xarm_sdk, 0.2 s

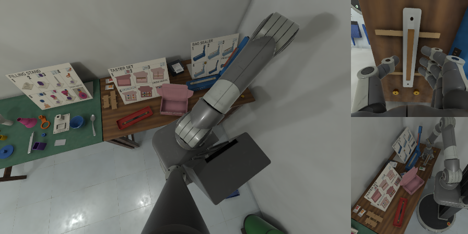R 250 -503 47, 0 0 -100, 97 -26 -1, 51, tips 0 -38 176, 30 36 178, 0 36 178, -30 36 178. Camera -12 128 913, 31 -19 -93, -51 -86 0
arm.set_servo_cartesian([249.9, -503.2, 46.6, -179.7, -0.1, 75.0])
arm.set_gripper_position(287)
arm.move_thumb(0.0, -38.3, 175.6)
arm.move_index(30.3, 36.3, 178.1)
arm.move_middle(0.0, 36.4, 178.3)
arm.move_ring(-30.3, 36.3, 178.2)

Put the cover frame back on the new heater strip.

arm.set_servo_cartesian([249.1, -502.8, 30.4, -179.7, 0.0, 75.0])
arm.set_gripper_position(285)
arm.move_thumb(0.0, -38.4, 175.5)
arm.move_index(30.3, 36.5, 178.1)
arm.move_middle(0.0, 36.5, 178.3)
arm.move_ring(-30.3, 36.1, 178.1)
